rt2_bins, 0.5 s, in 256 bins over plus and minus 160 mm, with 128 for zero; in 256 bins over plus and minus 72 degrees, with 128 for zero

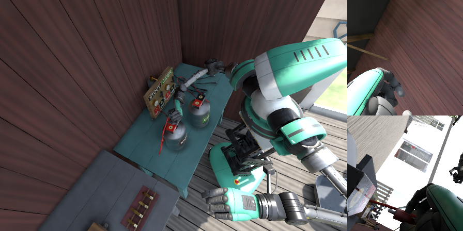R 538 -140 1087, 90 37 -22, -37 93 0, 2, tips 17 34 106, 18 58 108, 7 45 62, -10 43 56, -22 42 50. L 497 336 1339, 78 -27 -57, -53 19 -82, 14, tips 17 -27 106, 17 -68 107, 7 -44 74, -10 -40 66, -22 -39 59. Base. Camera 552 411 1898, -6 -58 -81, -96 26 -11

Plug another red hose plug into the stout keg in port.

0 128 127 109 131 129 128 255 128 128 128 128 128 128 128 128 128 128 128 128 128 128 128 128 128 128 128 128 128 218 128 128 128 128 128 128 128 128 128 128 128 128 128 128 128 128 128 128
